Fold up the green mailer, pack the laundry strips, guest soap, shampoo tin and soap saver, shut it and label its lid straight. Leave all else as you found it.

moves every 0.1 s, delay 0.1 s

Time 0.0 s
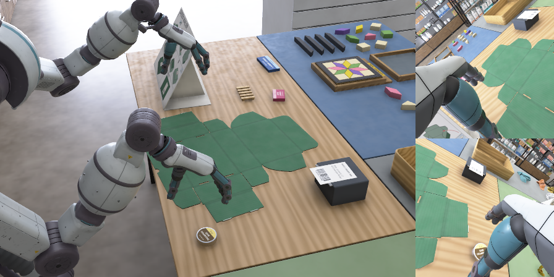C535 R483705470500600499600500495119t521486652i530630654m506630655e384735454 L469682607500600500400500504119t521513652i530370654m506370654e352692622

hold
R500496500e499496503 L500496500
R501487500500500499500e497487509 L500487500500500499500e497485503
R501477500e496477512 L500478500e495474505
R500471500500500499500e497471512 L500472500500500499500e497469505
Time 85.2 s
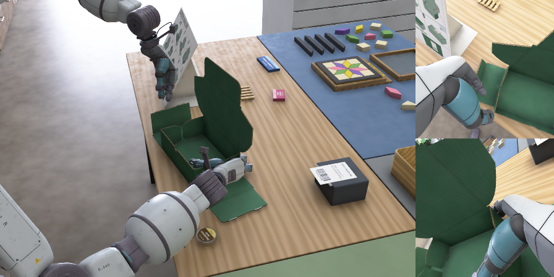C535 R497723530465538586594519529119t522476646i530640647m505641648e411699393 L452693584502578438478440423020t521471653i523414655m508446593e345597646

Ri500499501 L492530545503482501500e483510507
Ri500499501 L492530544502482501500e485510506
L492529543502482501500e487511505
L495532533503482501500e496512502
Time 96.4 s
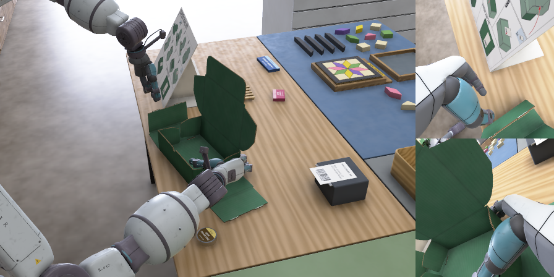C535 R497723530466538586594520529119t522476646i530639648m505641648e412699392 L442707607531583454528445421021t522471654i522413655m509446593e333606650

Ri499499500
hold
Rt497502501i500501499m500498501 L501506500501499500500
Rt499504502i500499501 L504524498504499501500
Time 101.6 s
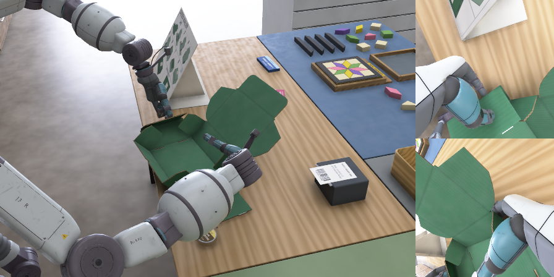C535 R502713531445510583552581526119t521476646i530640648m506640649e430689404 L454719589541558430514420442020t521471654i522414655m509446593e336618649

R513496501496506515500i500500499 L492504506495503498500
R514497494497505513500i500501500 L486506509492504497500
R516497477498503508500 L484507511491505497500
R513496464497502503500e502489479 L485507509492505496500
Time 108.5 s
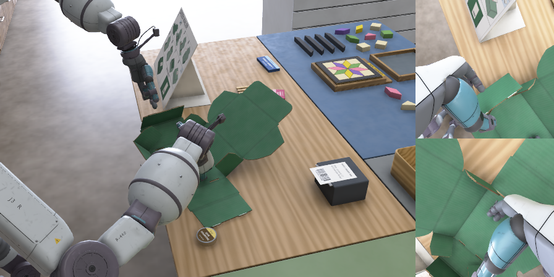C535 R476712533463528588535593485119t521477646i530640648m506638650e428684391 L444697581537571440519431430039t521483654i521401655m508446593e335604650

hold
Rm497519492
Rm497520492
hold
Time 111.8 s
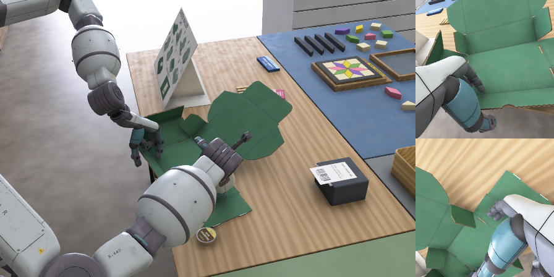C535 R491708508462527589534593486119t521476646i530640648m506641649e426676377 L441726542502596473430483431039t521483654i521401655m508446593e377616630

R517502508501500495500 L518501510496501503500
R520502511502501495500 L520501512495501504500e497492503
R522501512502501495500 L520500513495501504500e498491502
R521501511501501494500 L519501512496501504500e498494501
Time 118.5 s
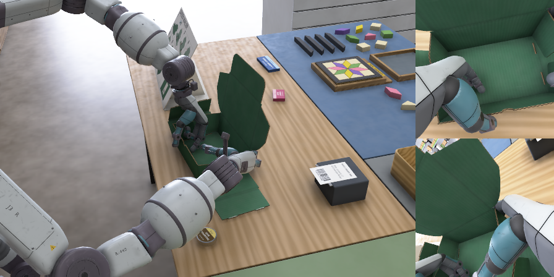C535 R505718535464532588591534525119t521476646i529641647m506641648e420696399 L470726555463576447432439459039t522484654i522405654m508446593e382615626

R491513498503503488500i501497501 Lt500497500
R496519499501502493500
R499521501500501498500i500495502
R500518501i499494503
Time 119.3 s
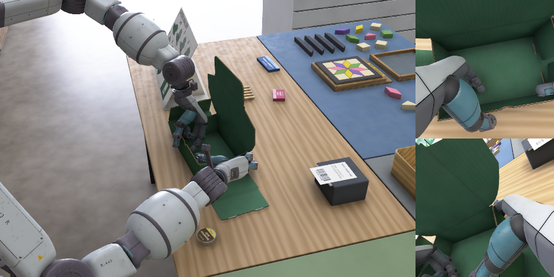C535 R502723533473537589596518522119t527475646i532642647m506641648e413700396 L469726555463576447432439459036t522482653i522405654m508446593e383616625

Rt490502500 L496491498t500501500
Ri497493503 L496473498e493482507
Rt489503500 L498459500i500474495e492474507
Rt489503500i497494502 L499451506i499513503e488473509
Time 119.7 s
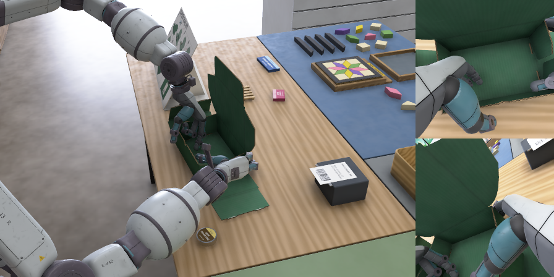C535 R503723533474537589596518521119t525475646i531640648m506641648e413700396 L468720554462576447433438459055t522483653i522369650m508446593e381612627

Rt488503500 L497452519499499501500i499532506e480476514
Rt489503500 L494461528497495502500i499532505e474482518
Ri499497501 L492468531495488502500i500520501
L492475532495484502500
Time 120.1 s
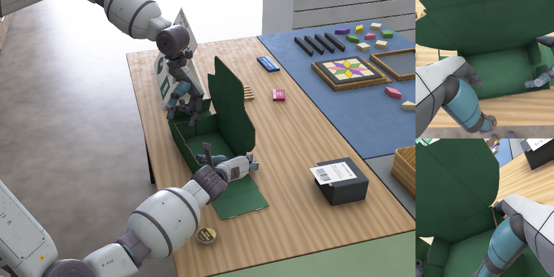C535 R503723533474538589596518521119t521476646i529638648m506641648e413700396 L466700561464575444435437458044t522483653i521392654m508446593e372601633

Ri500498500 L493480533495483502500i500503500
Ri500499500 L496488534495482503500e471497515
L499496536494482503500e474500513
Rt494501499 L503503537494482502500e478504511
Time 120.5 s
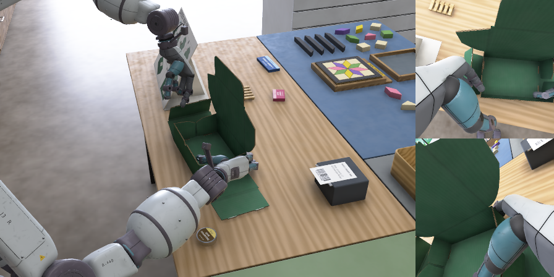C535 R503723533474538589596519521119t520477646i529638648m506641648e413700396 L463690574479570432448433447040t522483653i521400654m508446593e358598641

Ri500500501 L503510538495482502500e480508510
L504513536495482502500e483509508
Rt494500500 L504518531495482502500e487510506
Ri500498501 L502524525495482502500e489511505
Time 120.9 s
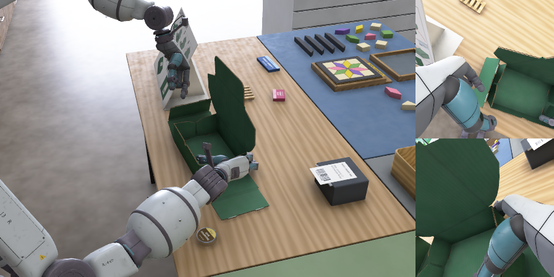C535 R503723533473538589596519521119t521477646i530640648m506641648e413700396 L464692590497563423465427441040t522483653i521401655m508446593e349601645

L501529518496481502500
Rt494501500 L500534511496481502500
L499538505495482501500
Ri500497501 L498542502495482501500e498515501
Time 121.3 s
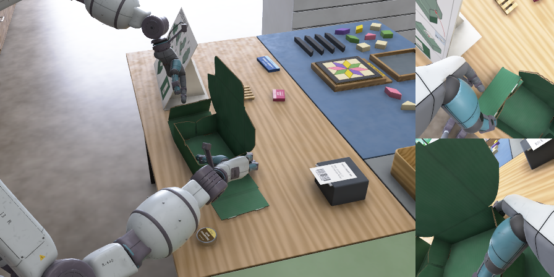C535 R503723533474538589596519521119t521476646i530640648m506641648e413700396 L465705598520557420486421440040t522483653i521401655m508446593e345608647

L498543501495481501500e502513499
L499534500496485501500
Ri499498500 L500519500499492501500
Rt493502500
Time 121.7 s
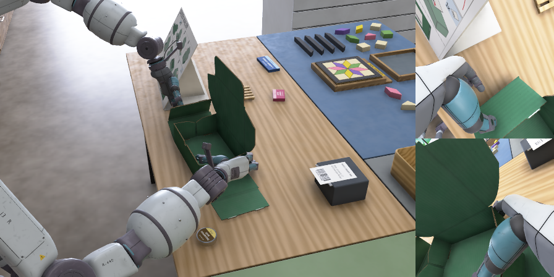C535 R503723533473538589596519521119t522475646i530639648m506641648e413700396 L465719598537552423500417444040t522483653i521401655m508446593e346613646

hold
hold
Rt493502500i500499501 L501502500
Ri500500501
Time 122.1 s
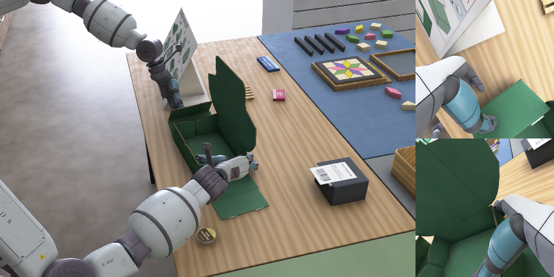C535 R503723533473538589596519521119t522476646i530639647m506641648e413700396 L465720598538552424501417444040t522483653i521401655m508446593e346613646

L501503500
Rt493502500
hold
Ri499497501
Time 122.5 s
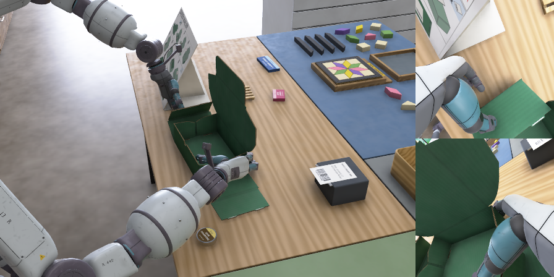C535 R503723533473538589596519521119t521476646i530641647m506641648e413700396 L465721598538552424501417444040t522483653i521401655m508446593e346613646

hold
Rt493503500i499497501 L502502499t500499500i500501500
L506504492498500499500t500496500i500505500
L510505484496500499500t500492500i501508500
Rt492502500 L512499481497500501500t500490500i501510500
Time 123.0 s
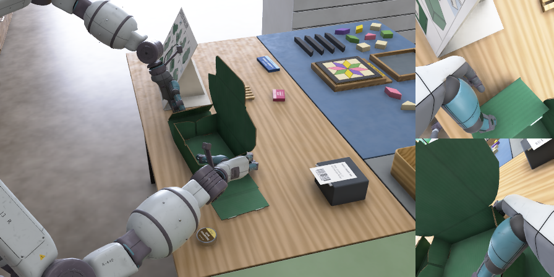C535 R503723533473538589596519521119t523477646i530640647m506641648e413700396 L466721596539551423500416445036t522481653i521403655m508446593e347613646

Ri499497501 L515488481498500502500t500499500i500502500
L515485481499500503500t500494499i500507499m500500497
Rt502499500 L514487481499500504500m500500496e520490491
Rt506498500 L513491480503500505500
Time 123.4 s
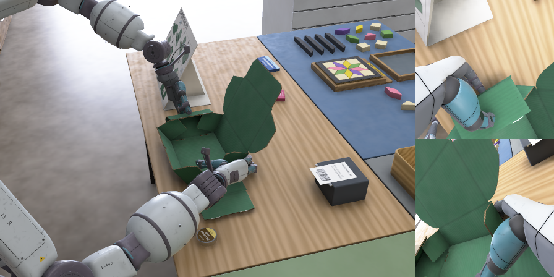C535 R502726533473536589596517522119t515478646i529638648m507641648e411701396 L472717588537550422503415448027t521475653i522410654m509446592e352614644

Ri501500500 L510495481508499506500m500500498
Ri501501500 L508497483512498506500t500497500i500504500
L505500486515497506500e530480482
L504501488517497506500e527487483
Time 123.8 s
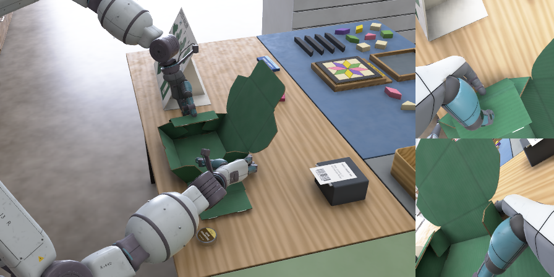C535 R502725533474535590596517522119t521477646i529639647m506641648e411702396 L476714582534562430512423437022t521471652i522412654m509445589e363605638

Ri501499501 L503502490517498506500t501498500i501506499e528490481
L503503492517498506500t501497500i501506499e528493480
Ri502499501 L503505493517498506500t501496500e526499480
L502507494517497507500m500500499e526506480
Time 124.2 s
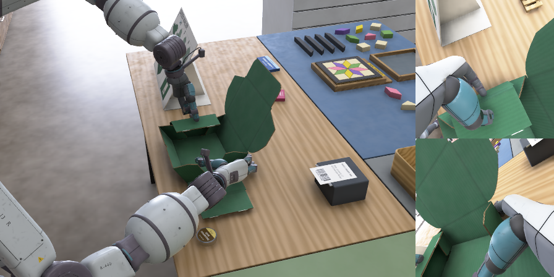C535 R502726533474534590596517522119t521476646i529640648m506641648e411702396 L477715579530582451521444420020t521472653i523417654m509446589e377600629

L502508495518497507500e527509478
L502511495518497507500e530508474
L502511495518497506500t501495500i499495501m500500503e529508473
L502513496518498507500t502494500e529514472
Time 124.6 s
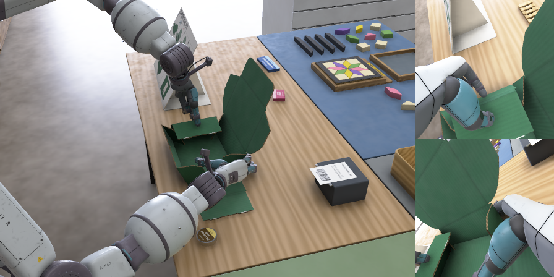C535 R502725533473534590596517522119t521476646i531640648m506641648e411702397 L478715577525592470527463411023t519475653i523418654m509446588e385602623

Ri500499500 L502518495519498507500t503493500i499496501e531516468
L502523494520497508500t505491500m500500503e532520465
L502528495520497508500t505491500e531527464
L501530497516498506500t506491500e524526472
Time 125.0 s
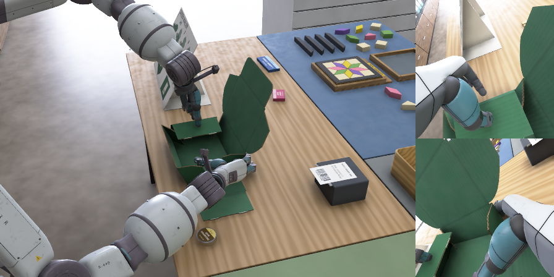C535 R501725533473534590596517522119t521476646i530640647m506641648e411701397 L479713576518598490532485407023t518473653i522413655m509446592e394604614

R504504502 L504504502499500500500t507492501e499499501
Ri500498501 Lt507494501
Ri500499500m497501500 Lt505498501
R501499501500500501500i499500500 L501506500504500501500t503499501
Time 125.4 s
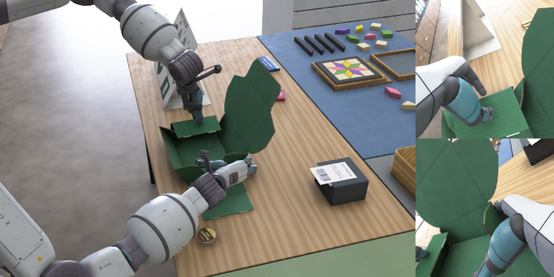C535 R502726534474535590596517522119t521476646i530639648m507640649e411702396 L480712576518598488532483407017t523467653i522413655m509446593e394605614

R500500498i500501500m497501500 Lt503499500
Lt501501500
Lt499502500
Lt497503500i500502500
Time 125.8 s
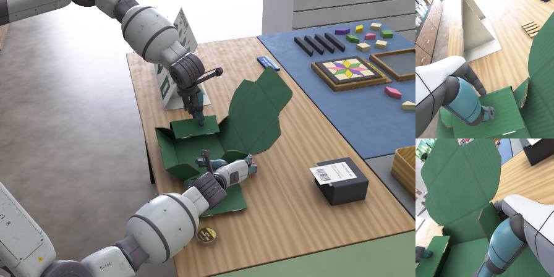C535 R502726533474534590596517522119t521476646i530640648m506640649e411701397 L480713576517598492532486406017t525466654i522412655m509446593e396605612

R501500501500500503500 L498501503499501500500t497504500
R504497500500501510500 L497500507496502498500t497504500i500502500
R506494500499501515500 L496498512494504497500
R507492501499501517500 L495497515493505496500i500502499
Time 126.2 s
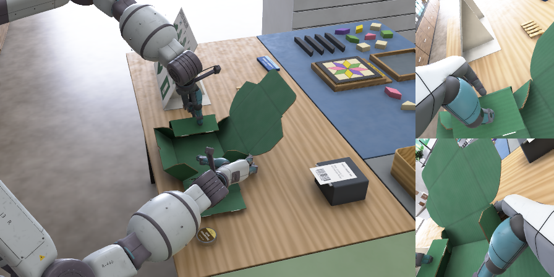C535 R503724533471531591594526521119t521476646i530640648m506640649e412701397 L479712578519597488530483406020t522470654i522413655m509446593e394604615

R507492500499502517500i500499500 L495497515492505496500t499500499
R507493500499502517500 L495496515491505497500
R507492499499502517500 L495496516491506497500i500499500
R507492499499502517500m498501500 L495495519491506497500e472498523
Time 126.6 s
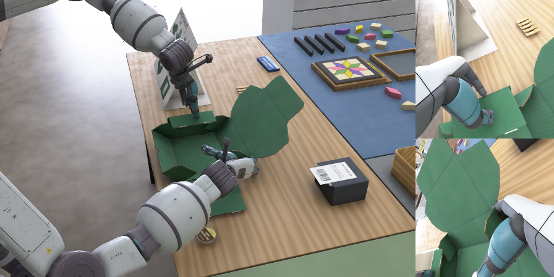C535 R506720534467524591585549518119t521476646i530639648m506640649e417698399 L477710584522594475522470407020t521471653i523415654m509446593e383604625

R507492500499502517500 L494495520490506498500e471498522
R507492500499502517500 L495492519490507498500e471500521
R507492500499502517500 L496491516491507498500e474501518
R507493500500502517500 L497488511494507499500e481498512
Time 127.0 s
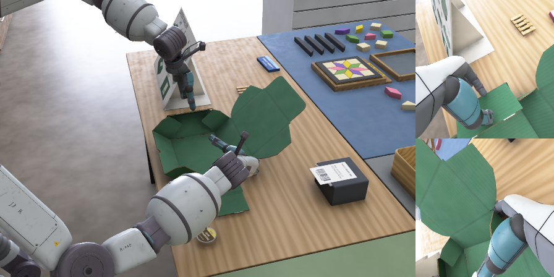C535 R509715534465517592571569515119t521476646i530639648m506641649e422694402 L475707591522589460511457410020t521471653i523414654m509446593e371604634

R508493499500502517500 L498485506497507499500e487495508
R511496498500503517500i501501500 L499483502498506500500e491493505
R513499498500505516500i501501499m501500500 L499483500499506500500e494492503
R514499499500506516500 L500480500500507500500
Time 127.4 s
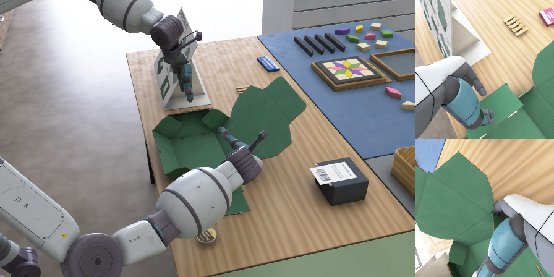C535 R513712533466508594552585512119t521476646i530640648m505640649e427691405 L474700593519587454502453412020t521471653i523414654m509446593e364602638

R513500491499505514500i499500500 L499484500500506501500
R511499473499503509500 L500492500
R505498461498503504500
R489497465494504500500m499502498
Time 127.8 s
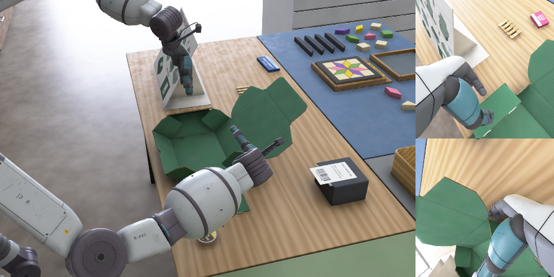C535 R519711526471503596537592508119t521476646i530640647m506639649e430689406 L473694594515587453497453412020t521471653i523414654m509446593e363599638

R471497478490504497500m499502498
R457498489487505495500m500501499
R456501496487506494500m500500501
R466507499490504495500e490495477
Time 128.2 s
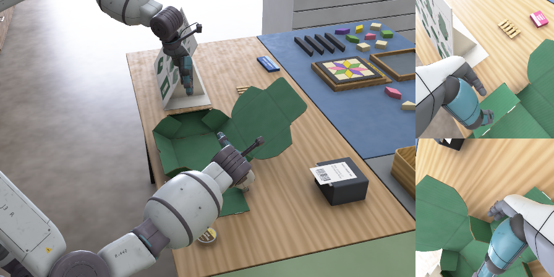C535 R506711517480519596542590491119t521476646i529640648m505641648e424686389 L474694593515587453497453412020t521471653i523414654m509446593e363599638

R483510499494502498500m500499501
R500508498
R510506498m498503499
R514504498500499501500m498506498
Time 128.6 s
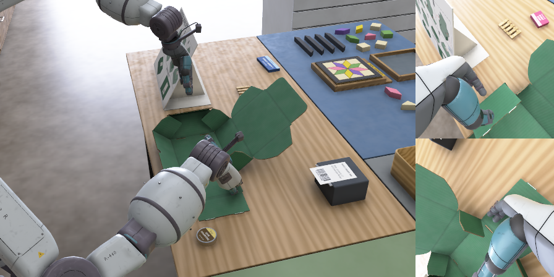C535 R500713517484528595545587482119t521476646i529640648m506634651e421685382 L473694593515587453497453412020t521471653i523414654m509446593e363599638

R516504497m499509497
R516504497m499511497
R516504497m499512496
R516504497m499514496
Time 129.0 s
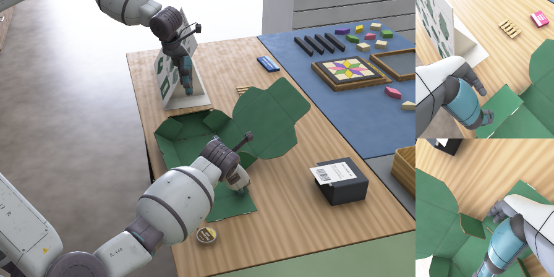C535 R507713516484528595545587482119t521476646i529640648m506634650e424684385 L473694593515587453497453412020t521471653i523414654m509446593e363599638

R514505497m500514495
R509507498m500515495
R504508499m500516495
R502508500m499517494
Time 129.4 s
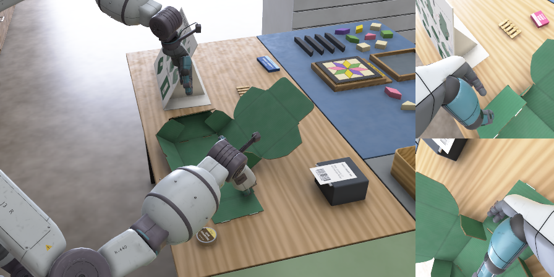C535 R510713515484528595545587481119t521476646i529640648m506634650e426684387 L473694593515587453497453412020t521471653i523414654m509446593e363599638

Rm499518494
Rm499519493
Rm498520493
R503508499m498521492
Rm498522492
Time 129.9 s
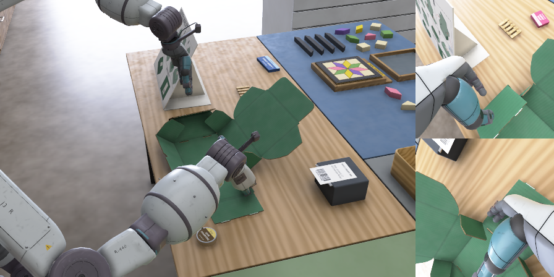C535 R510713515484529594545587481119t521476646i529640648m506635650e426684387 L473694593515587453497453412020t521471653i523414654m509446593e363599638

Rm498523492 L503499501
Rm498523491
Rm498523491
Rm498523490 L503501500500500500500
Rm498523490
Rm498524490
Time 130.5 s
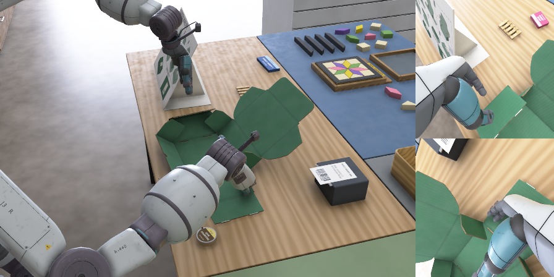C535 R510713515484529594545587481119t521476646i529640648m506637650e426684387 L473694593515587453497453412020t521471653i523414654m509446593e363599638

Rm498524490 Le498507502
Rm498524489 L502501500e495518504
Le494524505
Rm498524489 Le494524504
